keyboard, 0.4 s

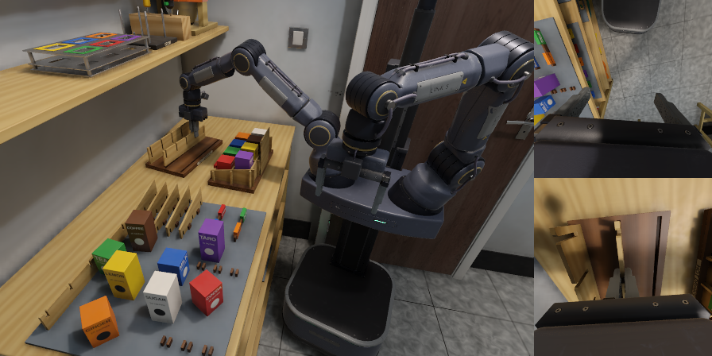R -287 583 1163, -2 100 -4, 93 0 -36, 5. L 188 387 498, 0 100 0, 89 0 -45, 110. Base. Camera 655, 3 57 82, 100 -5 0

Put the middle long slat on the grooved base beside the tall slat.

R> a1 f5 w2 i1 x5
